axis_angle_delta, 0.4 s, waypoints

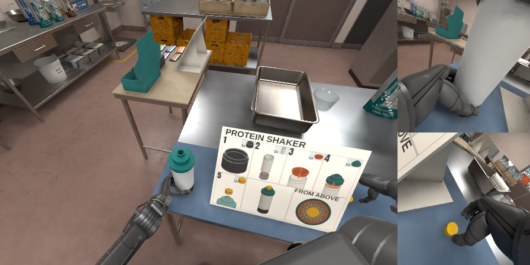R 205 -640 55, 0 0 -100, 100 0 0, 46, tips 13 10 104, 18 68 105, 3 68 105, -10 69 102, -23 71 92. L 446 -72 34, 15 -85 -50, -99 -17 0, 65, tips 13 0 104, 18 -78 105, 4 -79 105, -10 -76 102, -23 -76 91. Base. Camera 126 -27 662, 65 -22 -73, -32 -95 0

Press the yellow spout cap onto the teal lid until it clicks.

right position: -0.1 0.2 -1.6; gripper: 4.6; thumb: 0.0 -0.1 0.0; index: 0.0 0.0 0.0; middle: 0.0 0.0 0.0; ring: 0.0 0.0 0.0
left position: 0.1 0.0 -0.3; rotation: 0.33 0.20 0.92 0.5; gripper: 5.1; thumb: -0.3 -3.7 -0.5; index: -0.1 1.8 0.0; middle: 0.0 1.1 0.0; ring: 0.0 0.5 0.0; little: 0.0 0.0 0.0
base: 0.0 0.0 0.0
